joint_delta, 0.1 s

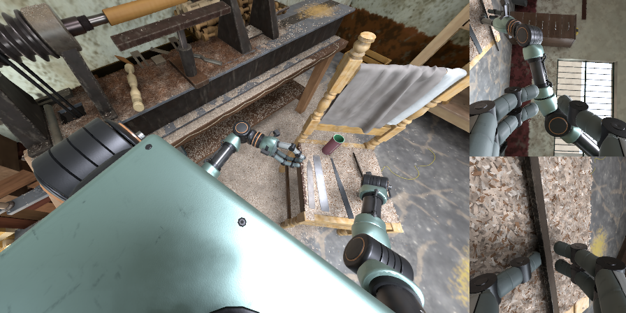R joints 33 2 42 -31 -53 71, 657 -363 472, 39 -45 -81, 41 -70 58, 13, tips 0 -15 144, 12 15 147, -12 15 147. L joints 1 2 97 91 -84 99, 449 14 726, 10 -99 0, 0 0 100, 21, tips 0 19 145, 12 -18 147, -12 -18 146. Torso joints 479. Camera 105 39 1222, 38 29 -88, 60 -80 0

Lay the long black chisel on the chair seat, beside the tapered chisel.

R486494522498490499511t500489502i500503500m500502500 L500500499500500500501t500500500i500500500m500500500
